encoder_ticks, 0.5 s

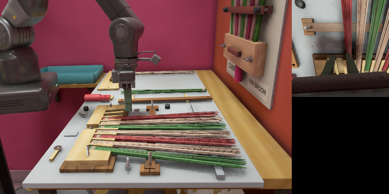R joints 26 49 94 -1 38 -19, 449 -264 69, -2 0 -100, -10 -99 0, 28. Torso joints 508. Base. Camera 406 -969 349, 13 93 -34, 99 -15 -4
2341,2602,3121,2035,2481,1831,28,508,0,0,2048

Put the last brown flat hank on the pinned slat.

2145,2570,3187,2044,2445,2032,28,508,0,0,2048
